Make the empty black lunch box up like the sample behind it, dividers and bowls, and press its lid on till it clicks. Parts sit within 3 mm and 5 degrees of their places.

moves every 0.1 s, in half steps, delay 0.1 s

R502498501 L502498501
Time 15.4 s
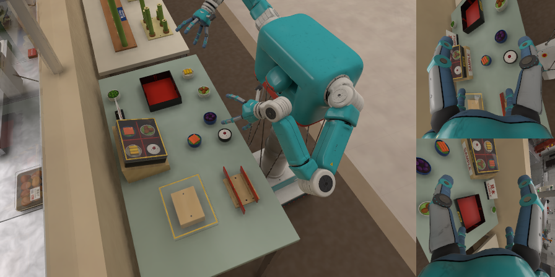C554 R475690523445557439418478554126t500427623i572500623m500572623r428500623e529671623 L522711432444565551571506571126t500573623i573500623m500427623r427500623e587724363

B504500506
B514500520
R497498497 B524501537
B528501544
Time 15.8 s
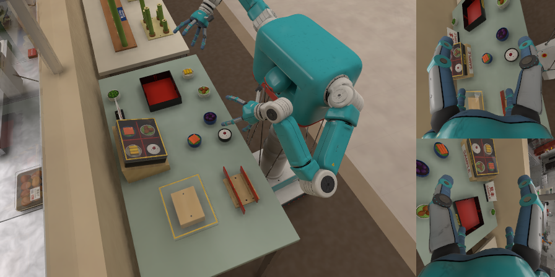C554 R471689518447557437417478551126t500427623i572500623m500572623r428500623e523671620 L521711428442565549568506573126t500573623i573500623m500427623r427500623e588724361

R497498497 L499498497 B524500539
B513501519
R506496507 L505496504
hold
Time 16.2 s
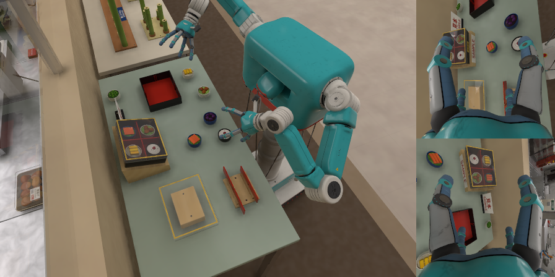C554 R460690502453557433412478543126t500427623i572500623m500572623r428500623e502671608 L519711417438565544561505579126t500573623i573500623m500427623r427500623e593724357

hold
hold
hold
R505496503
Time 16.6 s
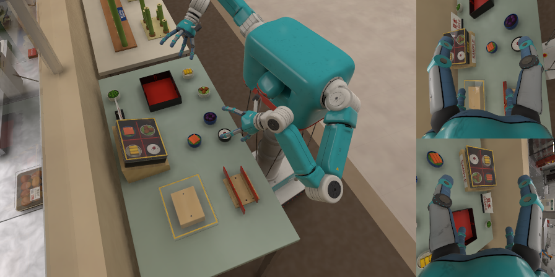C554 R461690503453557433412478543126t500427623i572500623m500572623r428500623e502671609 L519711418438565544561505579126t500573623i573500623m500427623r427500623e592724357

hold
hold
hold
R489492510497504501500t500507500i494500500m500494500r506500500 L501502489501496498500 B500500500
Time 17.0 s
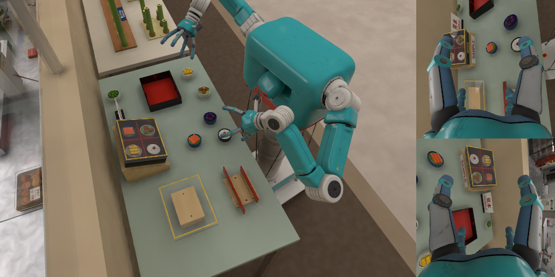C554 R461690503452557433413478543126t500427623i572500623m500572623r428500623e502671609 L519711418438565544562506579126t500573623i573500623m500427623r427500623e592724357

R476484524496508505500t500512500i488500500m500488500r512500500 L503508479502490496500
R460478539493512506500t500511500i489500500m500489500r511500500 L504516462502482495500
R445474552491514505500t500509499i490500499m500490499r510500499 L504522449505474494500
R435476565489516506500t500506500i490500500m500490500r510500500 L508528440506470492500
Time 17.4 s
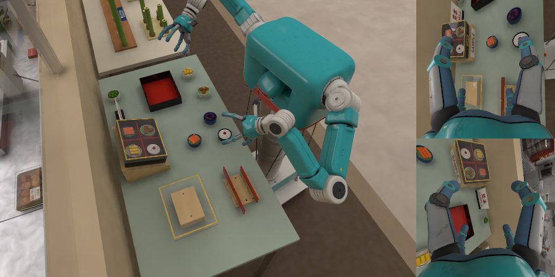C554 R454686509446553434416477550108t500439623i561500624m500561624r439500624e505674611 L519714412436566539553502585126t500573623i573500623m500427623r427500623e596725357

R432480572487520505500t500505500i489500500m500489500r511500500 L513530433505468489500
R430488576485520504500t500505500i488500500m500488500r512500500 L517530429502466490500
R428500575484518501500t500506500i489500500m500489500r511500500 L520532428502466490500
R428514570484516497500t500508500i489500500m500489500r511500500 L521532430502468490500e550512501
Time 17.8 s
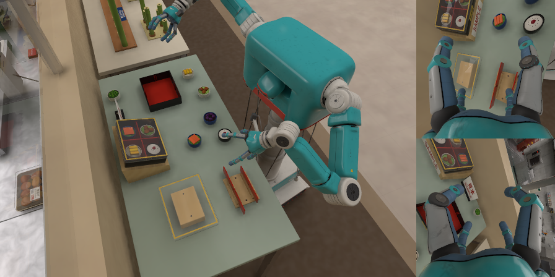C554 R437683527435543437426482565085t500447623i546500623m500546623r454500623e511683617 L522722394433571523528495596126t500573623i573500623m500427623r427500623e611727355

R428530566483512494500t500508500i488500500m500488500r512500500 L526530428502466490500
R427550548482508492500t500509500i488500500m500488500r512500500 L531530428500466491500
R430564527483504490500t500508500i488500500m500488500r512500500 L534530430500466491500
R437572498483498488500t500512500i494500500m500494500r506500500 L538528427500466491500
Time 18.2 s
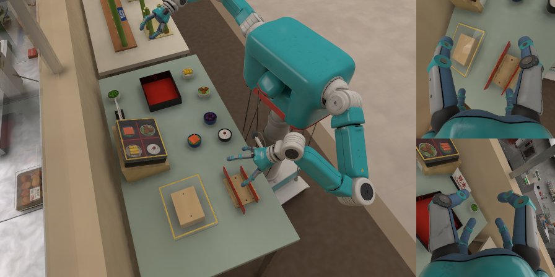C554 R420694537434539436429496571061t500458623i533500624m500533624r467500624e511685617 L529730378434575506502493600126t500573623i573500623m500427623r427500623e622727355

R446574473485494489500t500512500i494500500m500494500r506500500 L541526431497468492500
R463558465491492491500t500512500 L537520444496474494500
R476542465494492493500t500507498i486500496m500486496r514500496 L531514457496480494500
R484534464496492494500t500503500i499500500m500499500r501500500 L527510464496482494500e524500505
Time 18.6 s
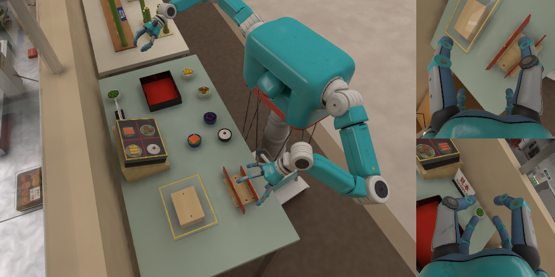C554 R412706531440538430426506567043t500471623i527500623m500527623r473500623e504683613 L536734366438578493483495598126t500573623i573500623m500427623r427500623e631726356

R486532463496492494500t500502500 L527510464498482495500
R489528462497492497500i505500501m500505501r495500501 L527508464497484497500
R492526459497492497500t500501500 L529506465495484496500
R495524458498490495500e470546484 L528506467495484496500
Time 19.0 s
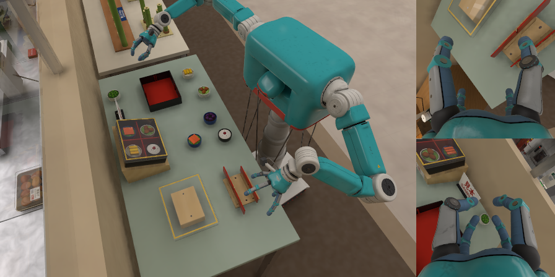C554 R409713523446538425422510562039t500473623i526500623m500526623r474500623e496683607 L542737358442580484471498596126t500573623i573500623m500427623r427500623e637726357

R496524452498488495500e467560481 L532508464494484495500
R496530432498486495500 L546510453493478492500
R499530411499482497500e451572453 L559508439491472491500
R505526399499478497500e448572441 L561506438489472491500
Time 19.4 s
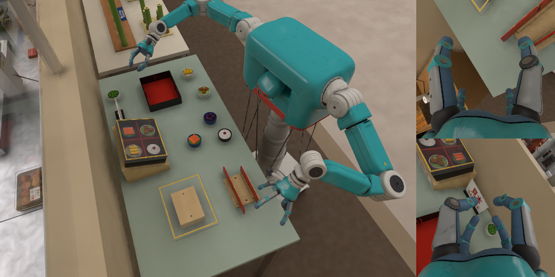C554 R408719510455539420417514554040t500473623i527500623m500527623r473500623e488694602 L551739347450581471456504590126t500573623i573500623m500427623r427500623e643724358

R509524399499478497500e450554435 L555502448488476492500
R515518399500478500500 L541500464490482493500
R522512400502478501500 L528498478492490494500
R524508399502476501500 L514496489
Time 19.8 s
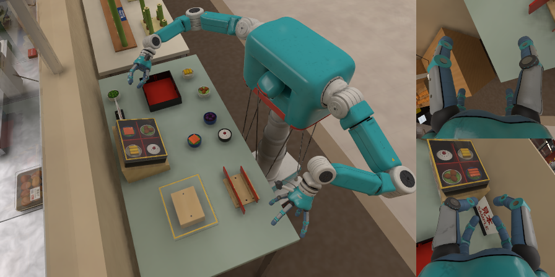C554 R411725484471540413408515537040t500473623i527500623m500527623r473500623e475709585 L562740336460581457443515581126t500573623i573500623m500427623r427500623e652720360

R528506401502476501500 L505496498498498499500
R533502403503478503500 L502498501
R538500403505478504500
R542496403504476506500
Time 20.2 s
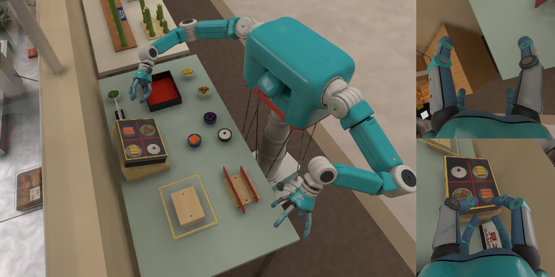C554 R417726465484541410403513523040t500473623i527500623m500527623r473500623e470713573 L562740336461581456442516580126t500573623i573500623m500427623r427500623e652719360

R545494406504476506500
R551492409504476506500e482496428
R554492410505476509500
R558490412507476510500
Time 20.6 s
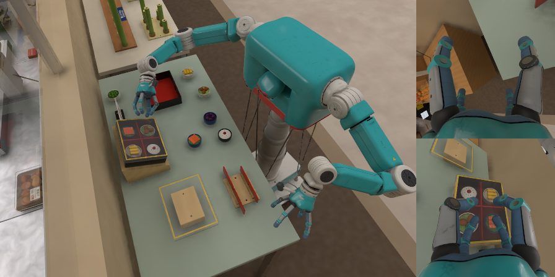C554 R428726444499544410400508505040t500473623i527500623m500527623r473500623e465714556 L562740336461581456442516580126t500573623i573500623m500427623r427500623e652719360

R561488416507476510500
R563486419506476511500
R568486419505474513500
R571486422507474514500
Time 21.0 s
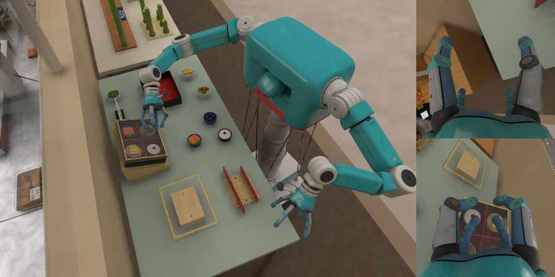C554 R442724425512548413401500486040t500473623i527500623m500527623r473500623e463712539 L562740336461581456442516580126t500573623i573500623m500427623r427500623e652719360

R574486426507474514500e505474426
R576486429508474517500
R581486434508474517500
R585486435509474519500
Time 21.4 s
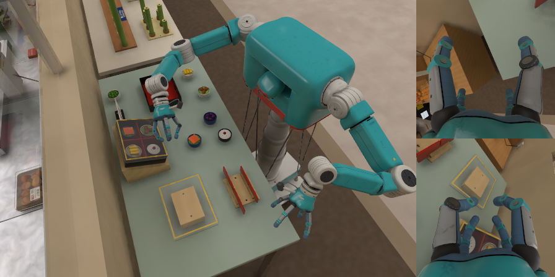C554 R461721407524556421407488464040t500473623i527500623m500527623r473500623e466706518 L562740336461581456442516580126t500573623i573500623m500427623r427500623e652719360

R586488438508474521500
R585490444510474522500
R587492450510474522500
R587494454509474524500
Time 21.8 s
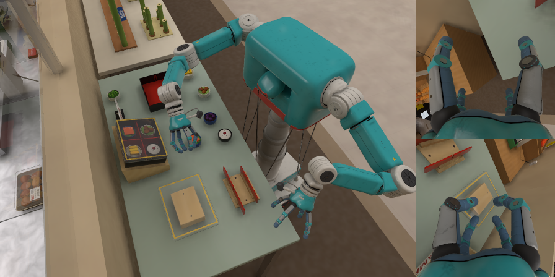C554 R477720396528565429418479447040t500473623i527500623m500527623r473500623e470701506 L562740336461581456442516580126t500573623i573500623m500427623r427500623e652719360

R583500459509476524500e536468440
R580506464508476526500e538470447
R579512468508476526500e541476448
R574524472510478527500
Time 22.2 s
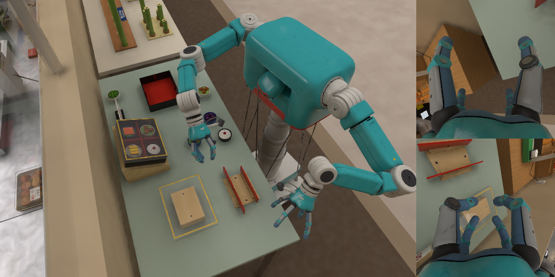C554 R495722387528574439434468431040t500473623i527500623m500527623r473500623e478694492 L563740336461581456442516580126t500573623i573500623m500427623r427500623e652719360

R572536478510478527500
R560558484506482525500
R547578489506486520500
R527584495504492511500
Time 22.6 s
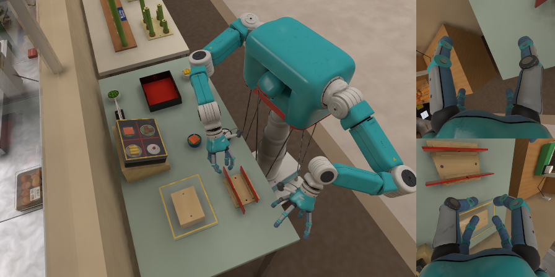C554 R509733382521583448452462421040t500473623i527500623m500527623r473500623e487693483 L563740336461581456442516580126t500573623i573500623m500427623r427500623e652719360

R510582498
R502562501
R501538503
R502518501
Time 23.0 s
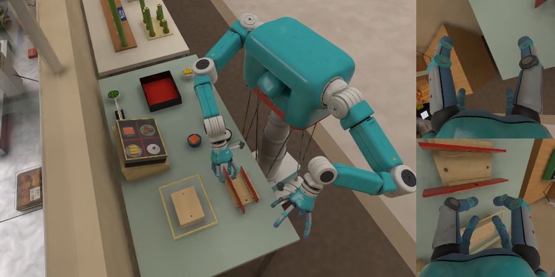C554 R511749382520584449455462419040t500473623i527500623m500527623r473500623e491702481 L562740336461581456442516580126t500573623i573500623m500427623r427500623e652719360

hold
hold
hold
hold
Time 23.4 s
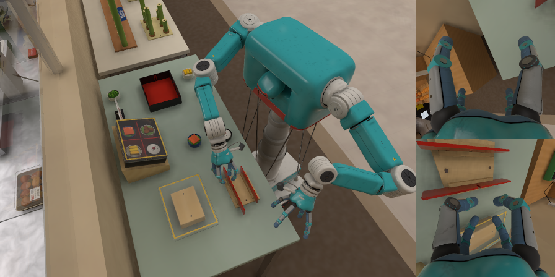C554 R511750382520584449455462419040t500473623i527500623m500527623r473500623e491704481 L563740336461581456442516580126t500573623i573500623m500427623r427500623e652719360

hold
R501494503 L502496501
hold
hold
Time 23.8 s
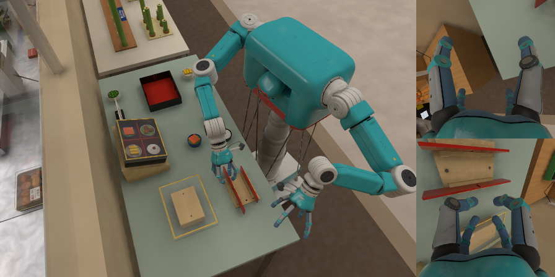C554 R511750382520584449455462419040t500473623i527500623m500527623r473500623e491703481 L563740336461581456442515580126t500573623i573500623m500427623r427500623e652719360

hold
R508508502t500505500i495500500m500495500r505500500
R515520505499498502500e500506500
R523536508t500505500
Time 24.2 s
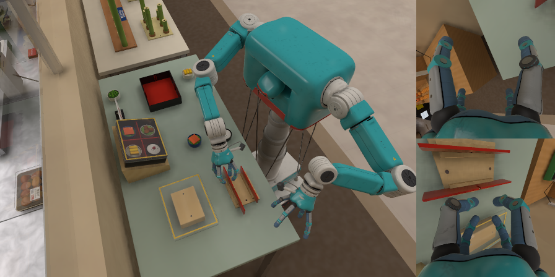C554 R512752382520584449455462419035t500476623i525500623m500525623r475500623e491704481 L563740336461581456442516580126t500573623i573500623m500427623r427500623e652719360

R525546507t500504500i495500500m500495500r505500500
R519550507t500506498i491500497m500491497r509500497 L501496503
R514550504t500501500i497500500m500497500r503500500
R505540503t500506498i492500497m500492497r508500497
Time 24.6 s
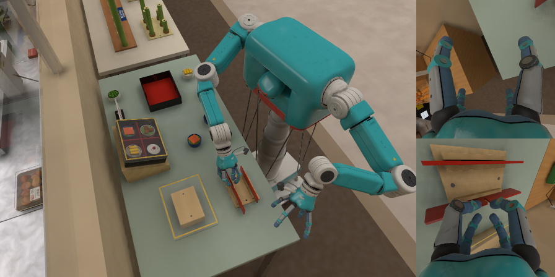C554 R516762383520584449456461419022t500482622i518500622m500518622r482500622e492709481 L563740336461581456442516580126t500573623i573500623m500427623r427500623e652719360

R502526501t500498501i502500501m500502501r498500501
R502512501t500498501
Ri504500502m500504502r496500502
R499498502
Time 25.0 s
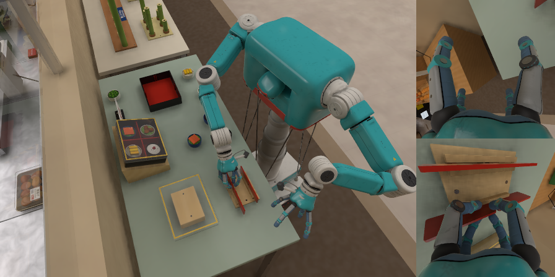C554 R517768383520584449456461419023t500481623i518500622m500518622r482500622e494712481 L563740336461581456442516580126t500573623i573500623m500427623r427500623e652719360

hold
hold
hold
Rt500505500i495500500m500495500r505500500
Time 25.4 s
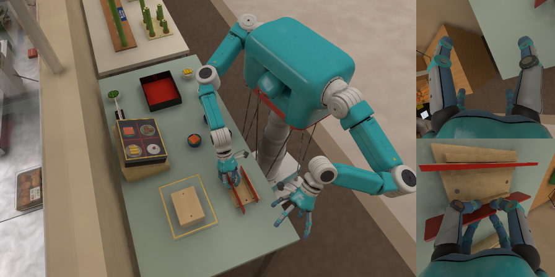C554 R517768384520584449456461419024t500481623i519500623m500519623r481500623e494713481 L563740336461581456442516580126t500573623i573500623m500427623r427500623e652719360

hold
Rt500505500i495500500m500495500r505500500
Rt500505500i494500500m500494500r506500500
Rt500505500i495500500m500495500r505500500
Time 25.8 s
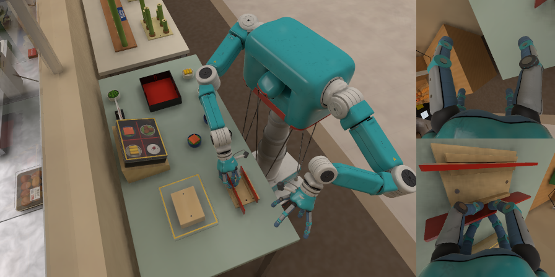C554 R517768384520584449456461419015t500486623i514500623m500514623r486500623e494713481 L563740336461581456442516580126t500573623i573500623m500427623r427500623e652719360

Rt500505500i494500500m500494500r506500500
Rt500505500i494500500m500494500r506500500
Rt500501499i497500498m500497498r503500498
Rt500511493i483500489m500483489r517500489
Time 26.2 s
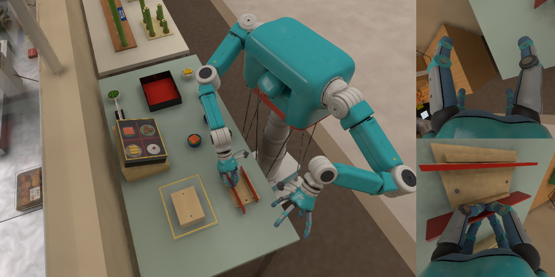C554 R517767384520584449456461419007t500490624i510500625m500510625r490500625e494712481 L563740336461581456442516580126t500573623i573500623m500427623r427500623e652719360

Rt500521485i470500476m500470476r530500476
Rt500526479i465500467m500464467r536500467
Rt500525480i466500468m500466468r534500468
R502488501t500524481
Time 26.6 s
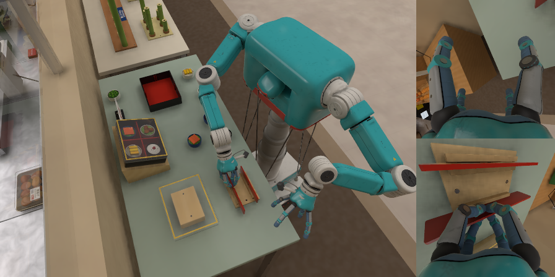C554 R517768384520584449456461419002t500492622i508500622m500508622r492500622e494713481 L563740336461581456442516580126t500573623i573500623m500427623r427500623e652719360

R502472501
R498450504r534500469
R494428513e472456509
R481424531
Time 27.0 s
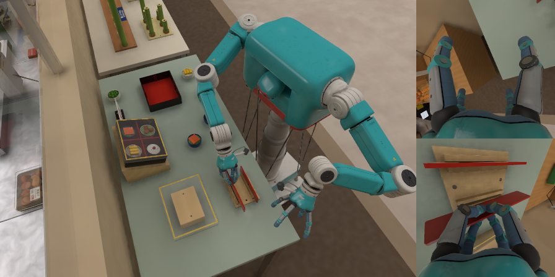C554 R517760384520584449456461419002t500493622i508500622m500508622r492500622e492710482 L563740336461581456442516580126t500573623i573500623m500427623r427500623e652719360

R464438558
R453456579
R447466588
R447470588
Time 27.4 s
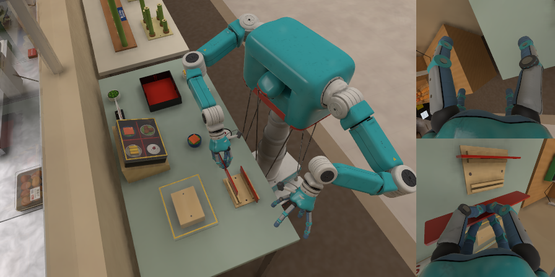C554 R508748398519584449456461419002t500493622i508500622m500508622r492500622e479702492 L563740336461581456442516580126t500573623i573500623m500427623r427500623e652719360

R449472587
R448472589e454482587
R447472588
R447474586
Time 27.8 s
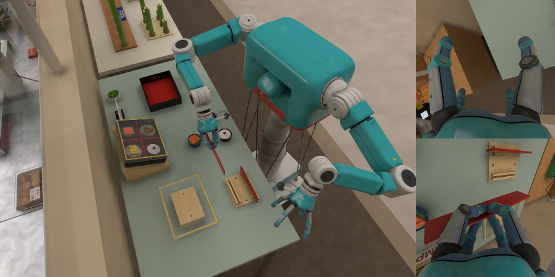C554 R496742417519584449456461419002t500493622i508500622m500508622r492500622e467700511 L563740336461581456442515580126t500573623i573500623m500427623r427500623e652719360

R447476588
R446478590
R446484590501500498500
R446486590
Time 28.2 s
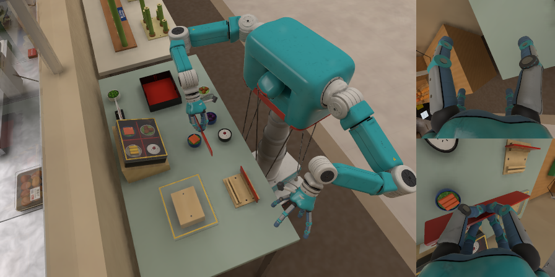C554 R484738436519584449456461419002t500493622i508500622m500508622r492500622e461698532 L563740336461581456442515580126t500573623i573500623m500427623r427500623e652719360

R446490590e501488593
R446494590e507482596
R446496590
R446502590500500500500
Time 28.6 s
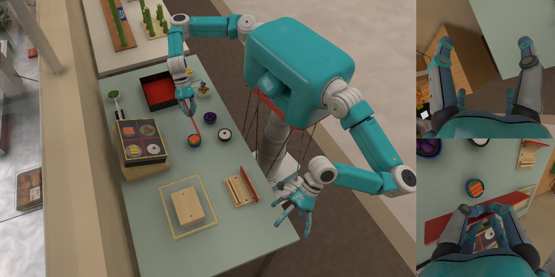C554 R472737456520584449456461419002t500493622i508500622m500508622r492500622e461695553 L563740336461581456442515580126t500573623i573500623m500427623r427500623e652719360

R445504591
R445508591
R447512588
R447516588
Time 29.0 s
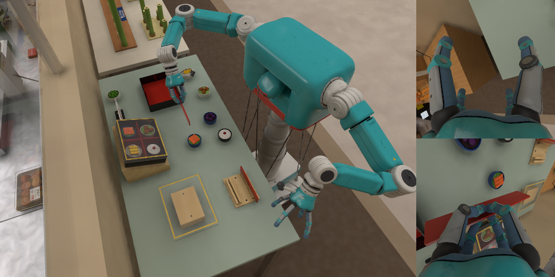C554 R459739476520584449456461419002t500493622i508500622m500508622r492500622e466694571 L563740336461581456442516580126t500573623i573500623m500427623r427500623e652719360

R447518588
R447520588e527486547
R447522588500502500500
R447522588
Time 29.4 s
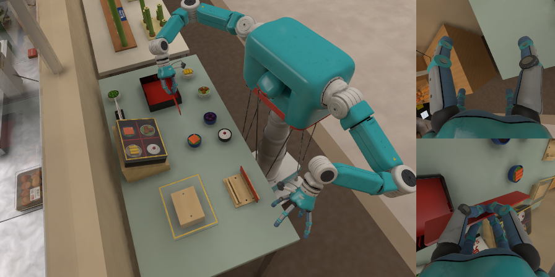C554 R447743495520584449455461419002t500493622i508500622m500508622r492500622e472692584 L563740336461581456442516580126t500573623i573500623m500427623r427500623e652719360

R447524588
R447524588
R447522588
R450522585
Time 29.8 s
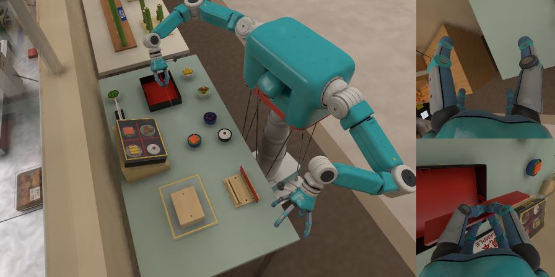C554 R435749514520584449455462419002t500493622i508500622m500508622r492500622e477692590 L563740336461581456442516580126t500573623i573500623m500427623r427500623e652719360

R454524576
R464522560
R475514541
R487508525
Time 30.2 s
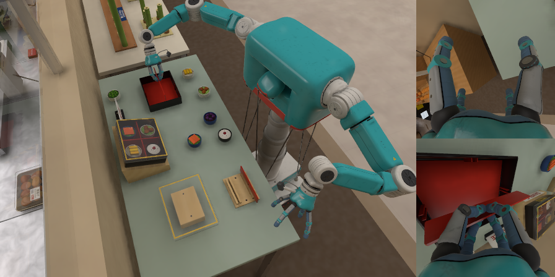C554 R426754529520584449455462419002t500493622i508500622m500508622r492500622e478694591 L563740336461581456442516580126t500573623i573500623m500427623r427500623e652719360

hold
hold
hold
hold
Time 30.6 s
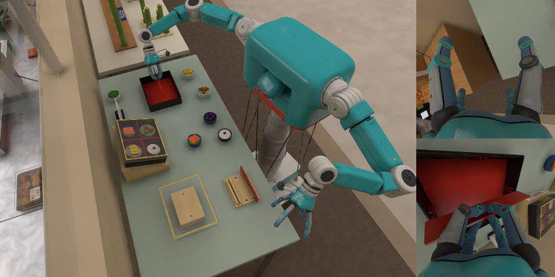C554 R425755531520584449455462419002t500493622i508500622m500508622r492500622e477695591 L563740336461581456442516580126t500573623i573500623m500427623r427500623e652719360

R501500498497500503500
R500504496496500505500
R500510496496502505500
R502514496497502503500e498500499
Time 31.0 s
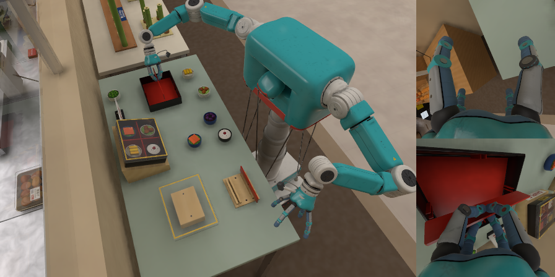C554 R425756531518583448456459420002t500493622i508500622m500508622r492500622e478696591 L563740336461581456442516580126t500573623i573500623m500427623r427500623e652719360

R501516498497500501500 Le499506502
R500516500t500523482m500466468
R502522501
R500522500
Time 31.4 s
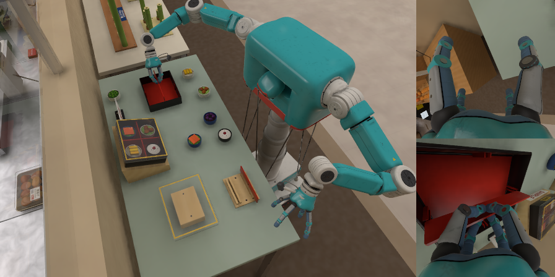C554 R425761530517583446456458421002t500493622i508500622m500508622r492500622e478698591 L563740336461581456442516580126t500573623i573500623m500427623r427500623e652720361

R502526501
R502530501
R502528501
R502522501
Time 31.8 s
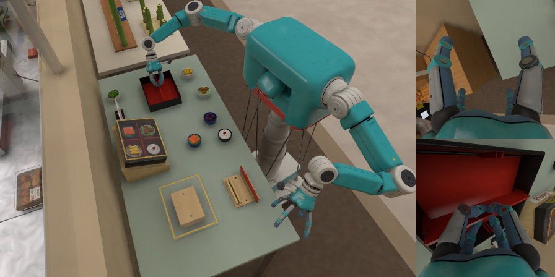C554 R425767530517583446456458421002t500493622i508500622m500508622r492500622e477700590 L563740336461581456442516580126t500573623i573500623m500427623r427500623e652720361

R500512500
hold
hold
hold
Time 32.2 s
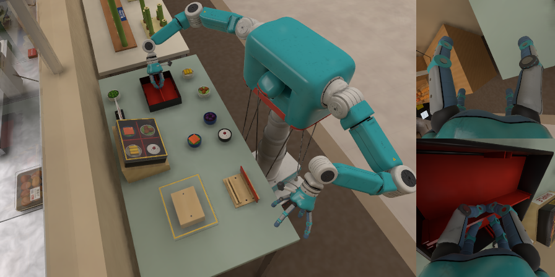C554 R425769530517583446456458421002t500493622i508500622m500508622r492500622e477702590 L563740336461581456442516580126t500573623i573500623m500427623r427500623e652720361

Rt500512492i480500486m500480486r520500487
Rt500501500i499500500m500499500r501500500
Rt500499500i501500500m500501500r499500500
Rt500498500i503500500m500503500r498500500
